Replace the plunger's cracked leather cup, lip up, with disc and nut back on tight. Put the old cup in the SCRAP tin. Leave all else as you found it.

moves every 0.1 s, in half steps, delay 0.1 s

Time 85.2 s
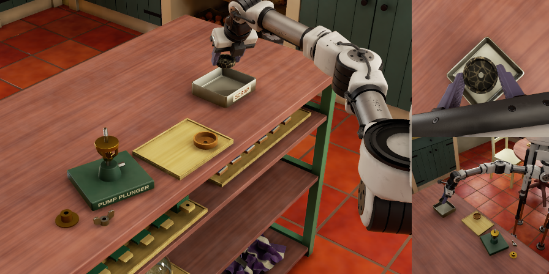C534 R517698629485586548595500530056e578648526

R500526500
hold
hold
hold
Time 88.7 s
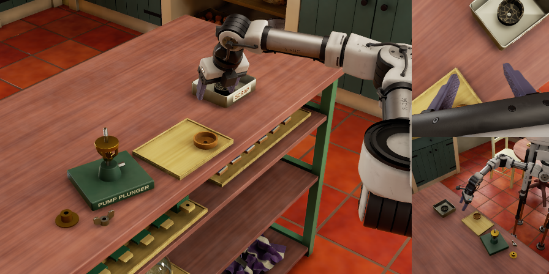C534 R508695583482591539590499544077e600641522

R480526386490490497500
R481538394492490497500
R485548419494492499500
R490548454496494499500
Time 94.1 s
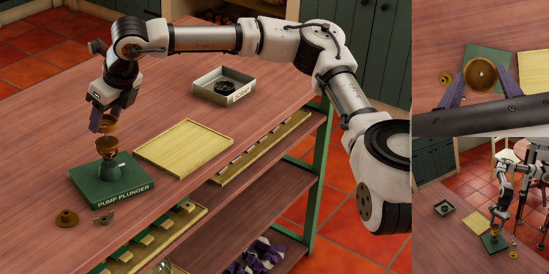C534 R449675523469593521556500583055e557628520

R500520500
R500528500
R500532500
R500532500
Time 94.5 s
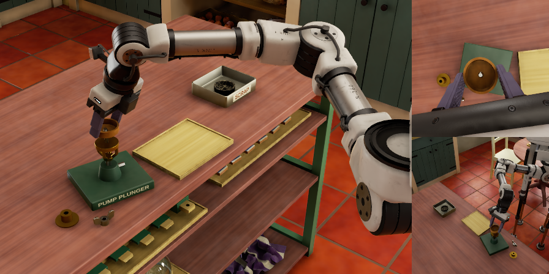C534 R449680523469593521556500583055e557630521

R500526500
R500520500
R500510500
R500504500
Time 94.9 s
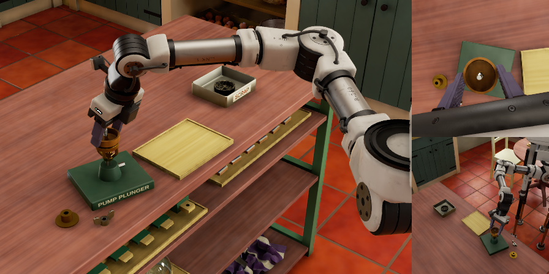C534 R449684523469593521556500583055e557632522

hold
hold
R500502500500500500513
hold
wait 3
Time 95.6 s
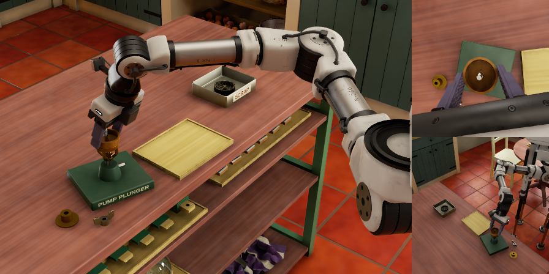C534 R449685523469593521556500583068e557632522

hold
R500490500
R500476500
R498458498
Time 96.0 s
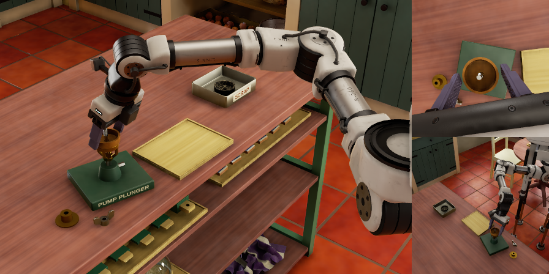C534 R449682523469593521556500583068e557631521

R497444493
R485442476500496498471
R468452443500492500500
R454472416500490500500e444490480
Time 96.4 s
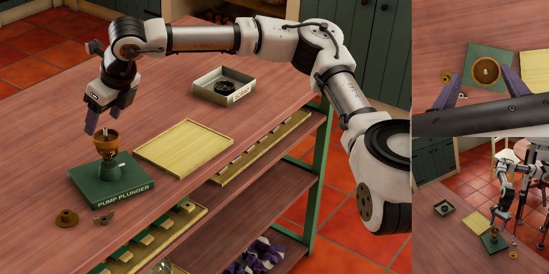C534 R445671516469593520554500584054e553626519

R446492401500488500500
R445518403500486500500
R450550414500486500500
R459580433500486500500
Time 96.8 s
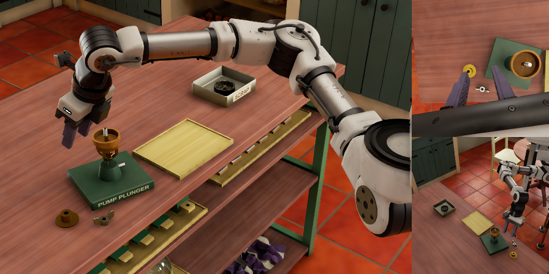C534 R434677497467593517546500589039e540627515

R470602453500486502500
R482610471500486502500
R490612484500488502500
R495596491500490500500
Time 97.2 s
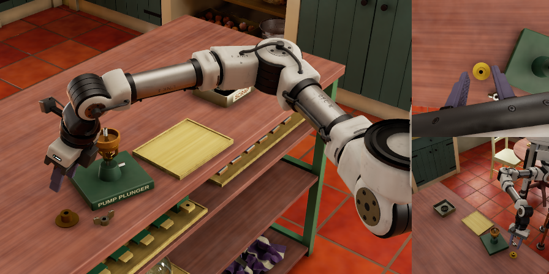C534 R430699492465593514537500593039e535638515

R499572496500494500500
R498540498
R500518500
hold
